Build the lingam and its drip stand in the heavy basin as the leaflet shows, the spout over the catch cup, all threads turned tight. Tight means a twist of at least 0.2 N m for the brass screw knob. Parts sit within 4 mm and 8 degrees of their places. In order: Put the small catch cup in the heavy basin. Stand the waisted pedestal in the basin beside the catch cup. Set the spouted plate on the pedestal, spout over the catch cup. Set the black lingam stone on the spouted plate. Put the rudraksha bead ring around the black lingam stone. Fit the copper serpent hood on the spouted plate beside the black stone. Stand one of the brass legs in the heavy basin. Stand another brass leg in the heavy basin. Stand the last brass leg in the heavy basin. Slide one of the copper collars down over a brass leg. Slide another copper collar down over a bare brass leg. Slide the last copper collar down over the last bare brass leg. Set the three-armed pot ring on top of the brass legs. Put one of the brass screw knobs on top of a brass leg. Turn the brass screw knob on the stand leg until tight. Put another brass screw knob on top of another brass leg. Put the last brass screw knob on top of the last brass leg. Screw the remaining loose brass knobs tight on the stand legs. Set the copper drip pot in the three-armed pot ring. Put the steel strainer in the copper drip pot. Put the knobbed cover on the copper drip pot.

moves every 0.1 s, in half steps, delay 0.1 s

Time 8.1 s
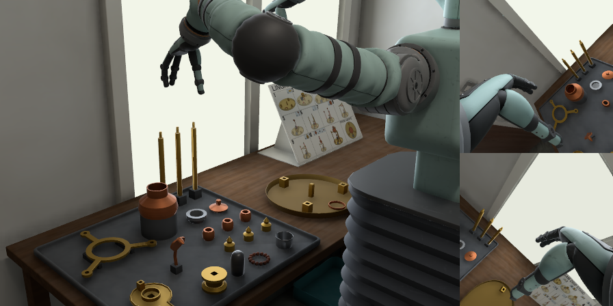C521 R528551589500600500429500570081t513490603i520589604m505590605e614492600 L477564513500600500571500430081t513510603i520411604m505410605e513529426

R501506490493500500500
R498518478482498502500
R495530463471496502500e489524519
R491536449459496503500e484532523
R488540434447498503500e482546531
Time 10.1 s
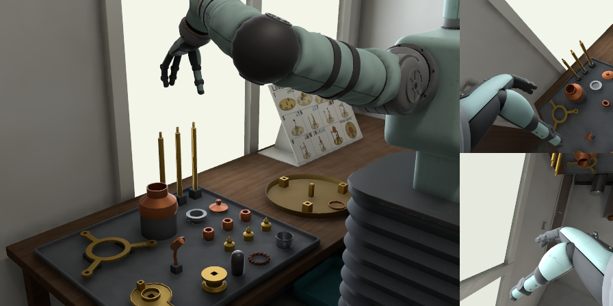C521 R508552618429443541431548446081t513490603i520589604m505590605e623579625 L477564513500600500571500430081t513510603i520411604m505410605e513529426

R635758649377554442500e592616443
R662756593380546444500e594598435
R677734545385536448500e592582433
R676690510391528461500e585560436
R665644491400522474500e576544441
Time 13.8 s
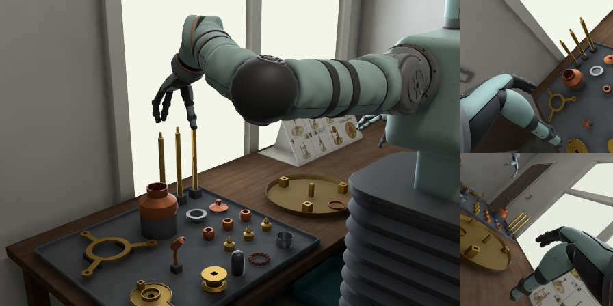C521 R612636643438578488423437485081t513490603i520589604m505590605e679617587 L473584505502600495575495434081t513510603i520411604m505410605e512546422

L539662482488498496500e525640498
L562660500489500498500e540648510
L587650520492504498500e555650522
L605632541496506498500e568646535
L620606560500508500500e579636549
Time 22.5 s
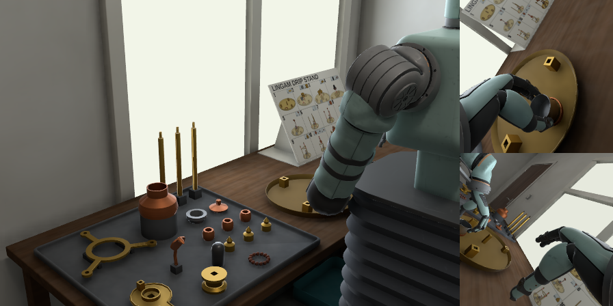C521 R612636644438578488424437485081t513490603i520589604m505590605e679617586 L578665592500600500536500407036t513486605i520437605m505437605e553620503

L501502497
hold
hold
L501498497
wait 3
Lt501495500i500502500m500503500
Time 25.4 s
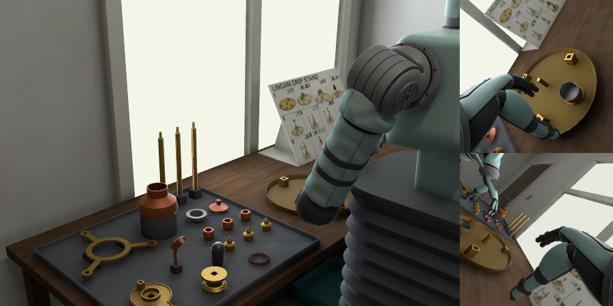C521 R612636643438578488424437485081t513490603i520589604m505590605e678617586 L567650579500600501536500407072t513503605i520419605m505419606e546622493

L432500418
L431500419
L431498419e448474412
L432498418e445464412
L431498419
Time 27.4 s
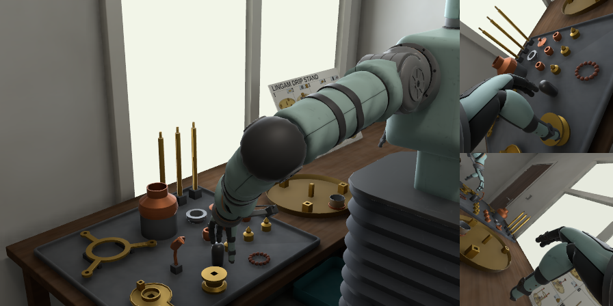C521 R612636643438578488424437485081t513490603i520589604m505590605e678617587 L496651497500600500543500410072t513503605i520419605m505419606e516563419

L486516485498470501500
L489516486498470501500
L490514488500474500500
L491512489501478502500
L495510492499482503500
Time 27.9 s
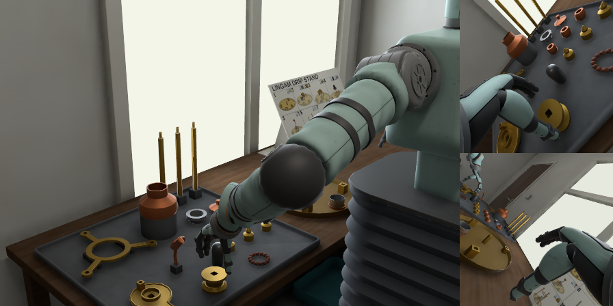C521 R612636643438578488424437485081t513490603i520589604m505590605e678617587 L493656493501600500565500424072t513503605i520419605m505419606e522572415

L497506495498486501500
L498502497500492500500
L499500498500496500500
hold
hold
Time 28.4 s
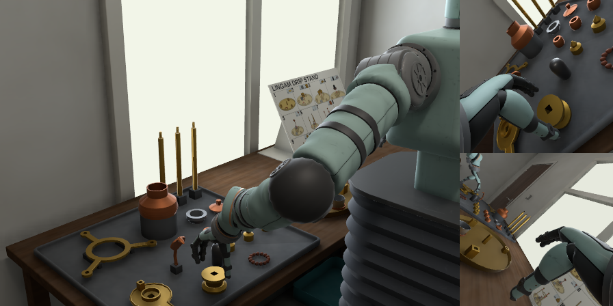C521 R612636643438578488424437485081t513490603i520589604m505590605e678617587 L492658492500600500572500431072t513503605i520419605m505419606e526576414

hold
hold
hold
L503496501
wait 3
L501510502
L501520502t500498500i500503500m500502500
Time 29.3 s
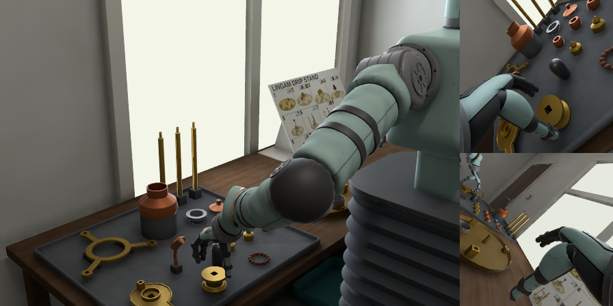C521 R612636643438578488424437485081t513490603i520589604m505590605e678617587 L492658492500600500572500430072t513503605i520419605m505419606e526576414

L501522502t500496500i500505500m500504500
L503518501i500505500
L503508501t500497500i500505500m500504500
Lt500497500i500505500m500505500
L500498500t500497500i500505500
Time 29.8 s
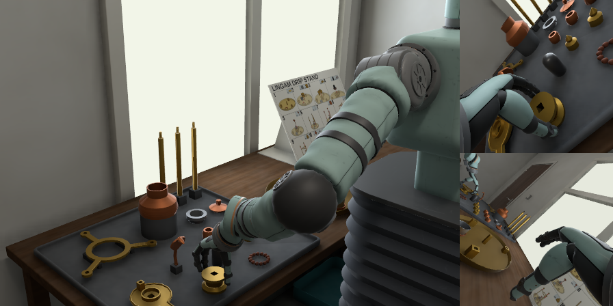C521 R612636643438578488424437485081t513490603i520589604m505590605e678617587 L492663493500600500572500430062t513499605i520425605m505423606e527581415

Lt500497500i500505500m500505500
Lt500497500i500505500m500505500
Lt500497500i501500500m500505500
Lt500497500i500499500m500505500
Lt500501500i500501500m500501500
Lt500493500i499505500m500504499
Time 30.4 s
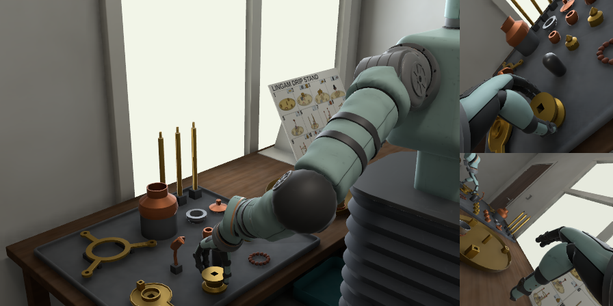C521 R612636643438578488424437485081t513490603i520589604m505590605e678617587 L492663493500600500572500430052t513495605i520431605m505431606e527581416

Lt500485499i499509499m500508498
Lt501479498i499510499m500510497
hold
L502494499t501479498i499511499m500511498
L500482500t500479497
L500464500
L506444506
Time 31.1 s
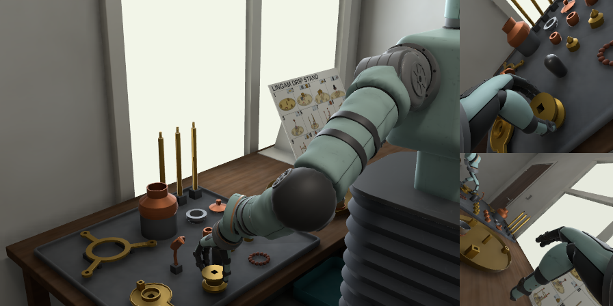C521 R612636643438578488424437485081t513490603i520589604m505590605e678617587 L492661493500600500572500431049t513494605i520432605m505432605e527580415

L514430517
L532436541
L549450564
L557466577e491556534
L559480583e494578549
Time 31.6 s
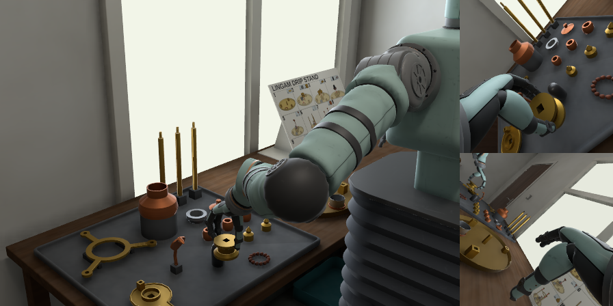C521 R612636643438578488424437485081t513490603i520589604m505590605e678617587 L500647503500600500572500431049t512494605i520432605m505432605e524577416

L558488589e498592563
L556492590e502594577
L554494591e509590587
L554496591e514582596
L554496591t502479498e519572600
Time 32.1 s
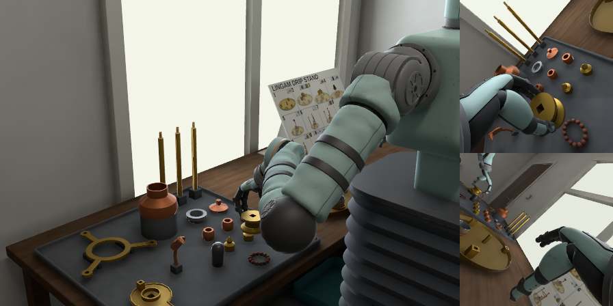C521 R612636643438578488423437485081t513490603i520589604m505590605e679617587 L515645528500600500572500431049t512494605i520432605m505432605e524601435

L554496591e523564602
L556496590e529554603
L556496590e533542603
L553494589e534530600
L553496589e534522600
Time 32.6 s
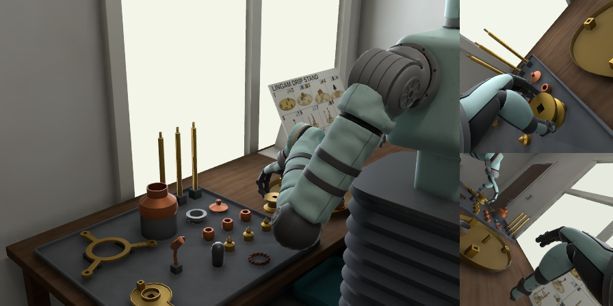C521 R612636643438578488423437485081t513490603i520589604m505590605e679617586 L530645554500600499572499431049t513494605i520432605m505432605e532618464

L555496588e534514597
L552494588e535504594
L553496589e534496593
L555496588e532488589
L554496587e530482587
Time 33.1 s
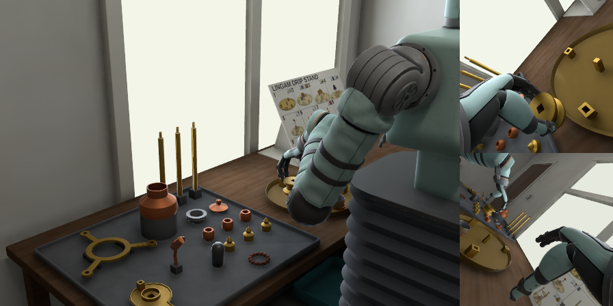C521 R612636644438578488423437486081t513490603i520589604m505590605e678617587 L545645580500600499572499431049t513494605i520432605m505432605e542621492

L551498586e527474585
L546506578e511464579
L539512568e496454572
L530516554e491456560
L523516540e494462549
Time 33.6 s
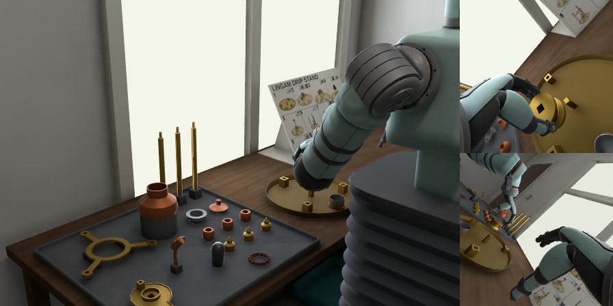C521 R612636644438578488424437486081t513490603i520589604m505590605e679617586 L559648602499600499572500430049t513494605i520432605m505432605e547612515

L515514526e497472533
L508508516e500480522
L503502505e498490511
L499498498502500499500
hold
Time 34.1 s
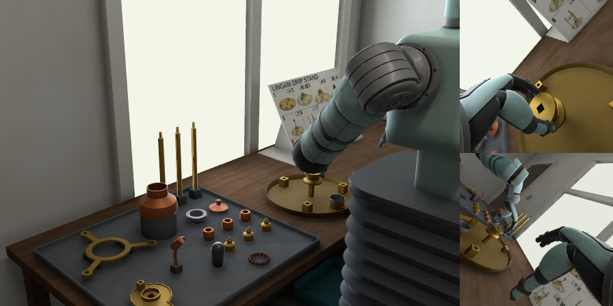C521 R612636643438578488424437486081t513490603i520589604m505590605e679617586 L562651608500600500572500431049t513494605i520432605m505432605e547605524

hold
hold
L501496497
hold
L501496494
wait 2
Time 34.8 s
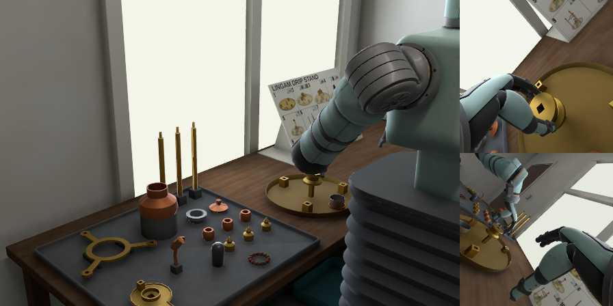C521 R612636644438578488424437485081t513490603i520589604m505590605e679617586 L562651608500600500572500430049t513494605i520432605m505432605e546605523

hold
L500498500
L498500501e494488509
L497500499e489486509
L499500498e491488508
L501500497e493492507
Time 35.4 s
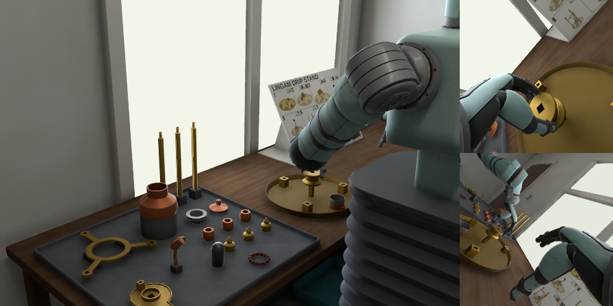C521 R612636644438578488424437485081t513490603i520589604m505590605e679617586 L561652608500600500572500431049t513494605i520432605m505432605e545604524

L501500497e493490507
L501500497e493490507
L501500497e493490507
hold
hold
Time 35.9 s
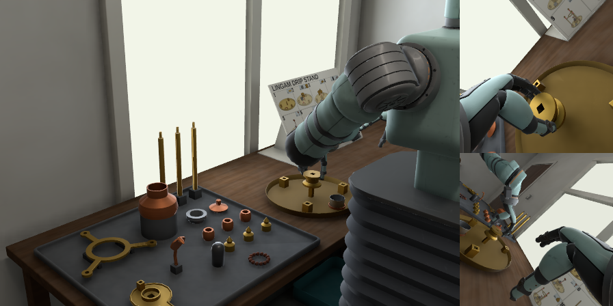C521 R612636643438578488424437485081t513490603i520589604m505590605e679617586 L562654608500600500572500430049t513494605i520432605m505432605e543602526

hold
L501498497
L501502497e497492507
L501508497e494488509
L499514498e497488509
L501520497e498488511
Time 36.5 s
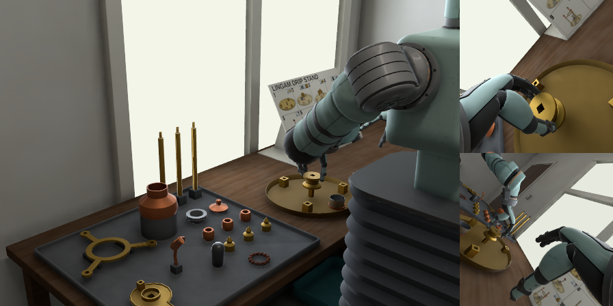C521 R612636643438578488424437485081t513490603i520589604m505590605e679617586 L562655608500600500572500431049t513494605i520432605m505432605e542600527

L501524497e499486513
L501522497e502488511
L501518497e504490509
L501512497e503492508
L501506497e503492508
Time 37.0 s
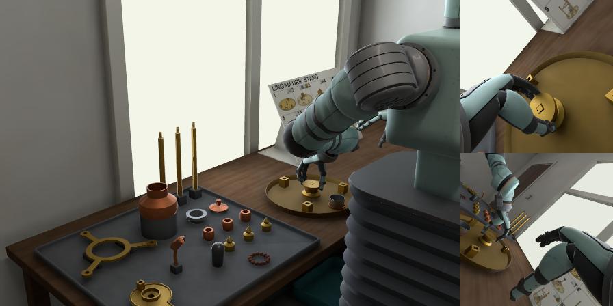C521 R612636643438578488424437485081t513490603i520589604m505590605e679617586 L562662608500600500572500431049t513494605i520432605m505432605e542597529

Le502494506
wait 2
L501498497t501489499i500505499m500506499
Lt499500500i500501500m500501500
Lt500501500i500499500m500499500
Lt500501500i500498500m500498500
Lt500502500i500498500m500498500
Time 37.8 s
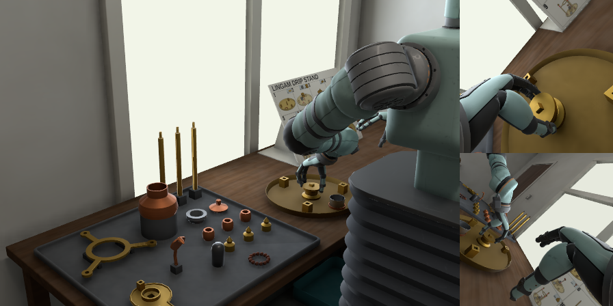C521 R612636643438578488424437485081t513490603i520589604m505590605e679617586 L562664608500600500572500431053t513496605i520430605m505430605e542596530

Lt500502500i500497500m500497500
Lt500507500i500491500m500491500
L499496498t500505500
Lt500503500i500494500
hold
hold
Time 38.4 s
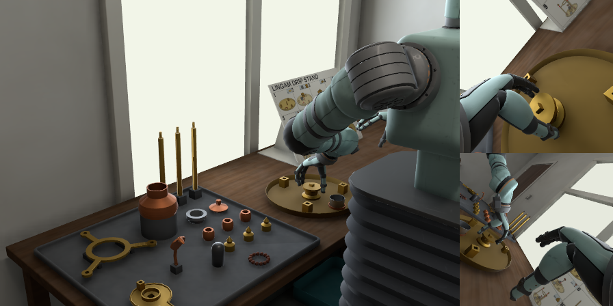C521 R612636643438578488424437485081t513490603i520589604m505590605e679617586 L562664608500600500572500430069t513502605i520421605m505421605e542596530

hold
L501482497e490488507
L500466496e479474511
L497446492e467466512
L493432485500502500500t500498500i500502500m500502500e459468503
L479426468500506500500t500492500i500505500m500505500e441474483
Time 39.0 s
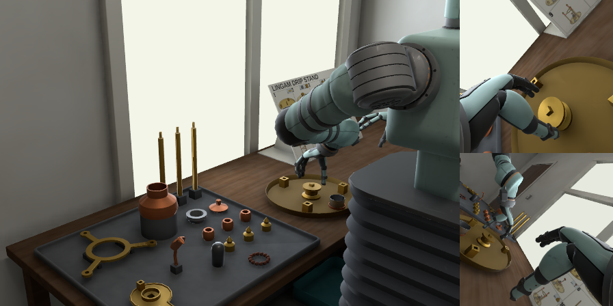C521 R612636644438578488424437485081t513490603i520589604m505590605e679617586 L561655608500600500572500430069t513502605i520420605m505420605e537591532

L466426451500510500500t500496500e425476465
L452448433498512501500t500496500i500505500m500505500e417482449
L442470421497516499500t500496500i500505500m500505500e417486435
L437486417497516499500e421484422
L436494415498516501500t500499500i500501500m500501500e427480416
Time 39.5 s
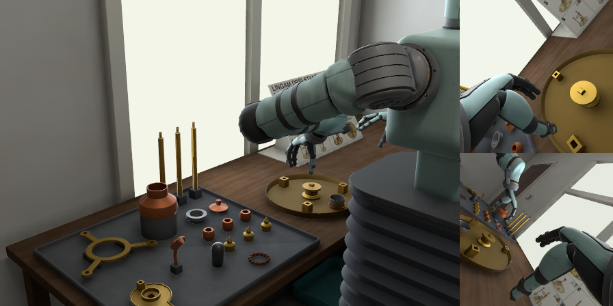C521 R612636643438578488424437485081t513490603i520589604m505590605e679617586 L549642592500600501563501422054t513494605i520428605m505428605e516586520

L437496414500518500500t500492500i500504500m500504499e433476412
L438496416499518498500t500499500i500501500m500501500e440472408
L436498415497516499500t500492500i500504500m500504500e448466405
L436498415498516501500t500502500i500499500m500499500e457462401
L437496414500518500500e465456399
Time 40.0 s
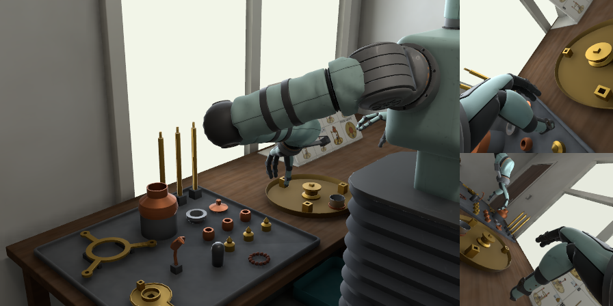C521 R612636643438578488424437485081t513490603i520589604m505590605e679617586 L532641569500600500550500413044t513488605i520432605m505432605e499579495

L437496414499518498500
L438498416497516499500m500499500
L437496417498516501500
L437496417500518500500
L437496417500518500500e506438417
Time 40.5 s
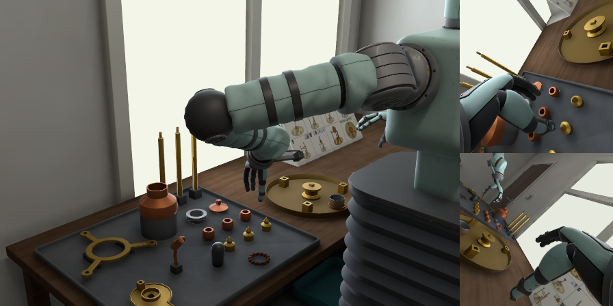C521 R612636643438578488424437485081t513490603i520589604m505590605e679617586 L515641546499600500535500406049t513492605i520430605m505430605e492566467

L440496418500516500500e512438426
L440496418499516498500e517444434
L440498418499516498500e517442446
L440498418500516500500
L440496418499518498500
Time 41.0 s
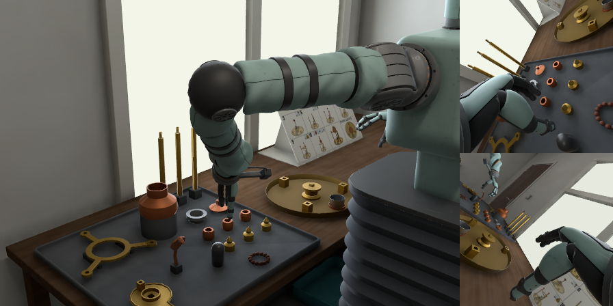C521 R612636643438578488424437485081t513490603i520589604m505590605e679617587 L497640523500600500519500402049t513492605i520430605m505430605e496549447

L441496419499518498500
L437496422500516500500
L436496420500516500500e499458520
L437498417498516501500e503484501
L441506417497516499500e503504491
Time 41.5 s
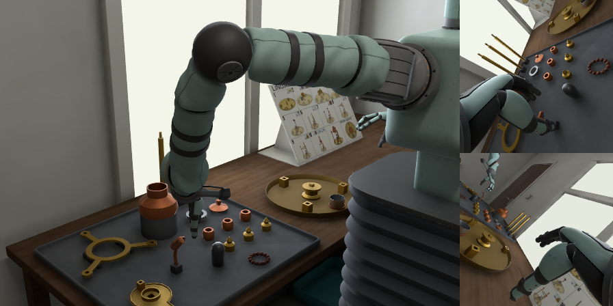C521 R612636643438578488424437485081t513490603i520589604m505590605e679617587 L479640501500600501503501400049t513492605i520430605m505430605e498534446

L443522423497514499500e499528491
L445536430498510501500e494548494
L453546442e492556498
Re501498502 L462548456500502500500e492558505
L471544466
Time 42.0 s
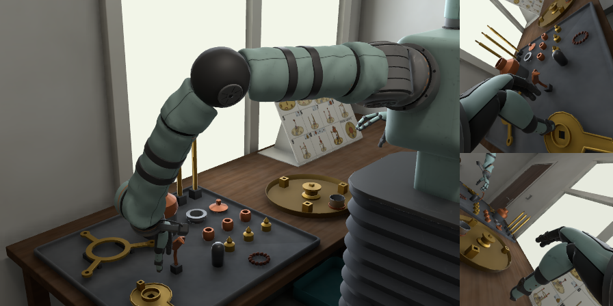C521 R612636643438578488424437485081t513490603i520589604m505590605e679617587 L464649482500600500493500400049t513492605i520430605m505430605e497543444

L479536475
L486526483
L493516490
L497506495
hold
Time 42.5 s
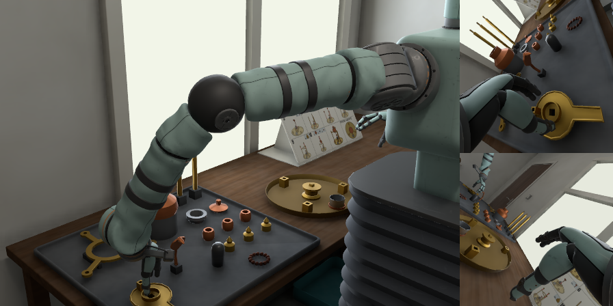C521 R612636643438578488423437485081t513490603i520589604m505590605e679617587 L460658476501600501493501400049t513492605i520430605m505430605e496554447

hold
hold
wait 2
L503494501
hold
hold
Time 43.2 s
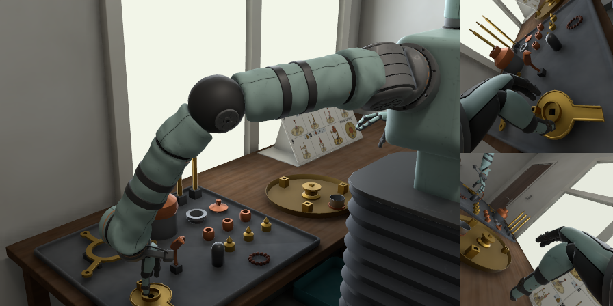C521 R612636643438578488423437485081t513490603i520589604m505590605e679617587 L460657477500600500493500400049t513492605i520430605m505430605e496555447

hold
L502506499
L502516499
L502522499
L502522499t500498500i500503500m500503500
L503516501t500496500i500505500m500505500
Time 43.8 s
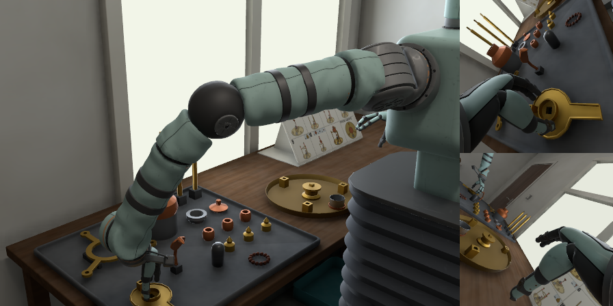C521 R612636643438578488423437485081t513490603i520589604m505590605e679617587 L459661477500600500493500400049t513492605i520430605m505430605e496558448

L502512499498502501500t500496500m500505500
Lt500496500i500505500m500505500
Lt500496500i500505500m500505500
L502500499t500496500i500505500m500505500
Lt500495500i500505500m500505500
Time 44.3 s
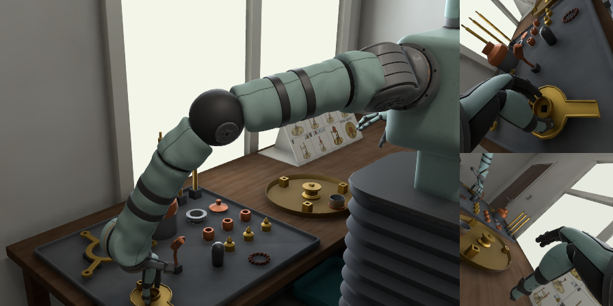C521 R612636643438578488424437485081t513490603i520589604m505590605e679617587 L460664477500600500492500400038t513488605i520437605m505437605e496561450

Li500506500m500499500
Lt500498500i500506500
Lt501491499i499505499m500505499
Lt501481496i499509498m500510498
Lt502474493i498513496m500513496
hold
Lt502474493i498514497m499513496
Li498514497
L501498497
L501486497
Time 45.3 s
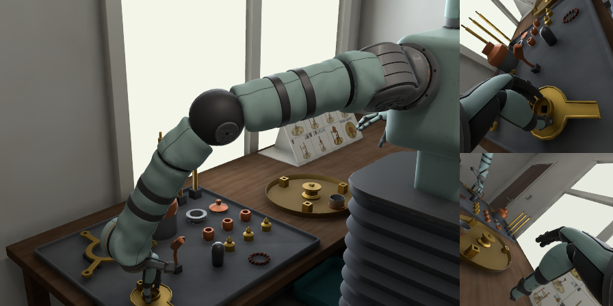C521 R612636643438578488424437485081t513490603i520589604m505590605e679617587 L460664477500600500492500400032t513484605i520440606m505440605e496561450

L502470499
L516450506t501477493i499512496m500511496
L532438513t501474492i499513496m500513495
L558444524
L582460535m500512496
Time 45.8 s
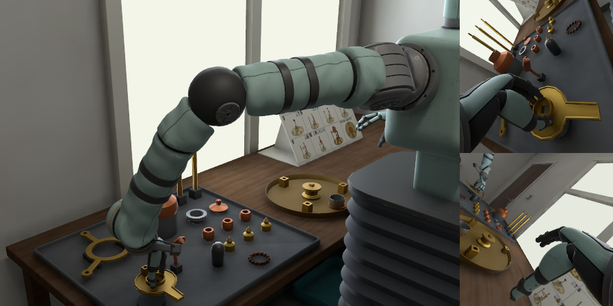C521 R611636643438578488423437485081t513490603i520589604m505590605e679617587 L464654479499600499492499400031t512484605i520441605m504440605e497551445

L591470546
L592476550502500499500
L587482558
L581486567
L576490573
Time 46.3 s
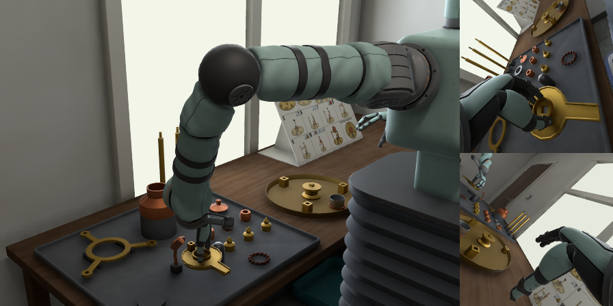C521 R612636643438578488424437485081t513490603i520589604m505590605e679617587 L488648493499600500492500400031t512484605i521441605m505440605e501541438

L573492576
L570494579
L567494581
L564496585
L561496587
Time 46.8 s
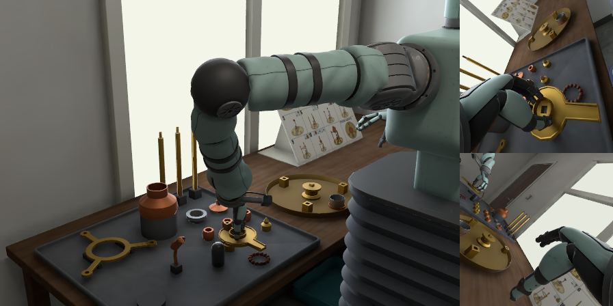C521 R612636643438578488423437485081t513490603i520589604m505590605e679617587 L507648515500600499492499400031t512484605i521441605m505440605e497548444

L557496587
L555496588
L555496588
L555496588
L553496589
